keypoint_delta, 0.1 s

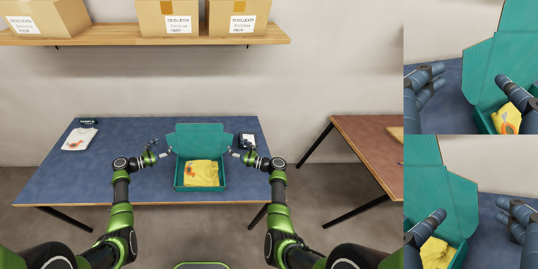R 189 719 572, -43 17 89, 90 0 44, 69, tips 0 -44 146, 12 43 147, -12 42 147. L -211 718 572, 43 17 89, 90 0 -44, 69, tips 0 44 146, 12 -43 147, -12 -42 147. Base. Head 0 48. Camera 953, 0 74 67, 100 0 0

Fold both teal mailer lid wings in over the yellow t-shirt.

R496501508496500498504500502t500500500i500500500m500500500 L504503508504500498496500502t500500500i500500500m500500500 B500500500
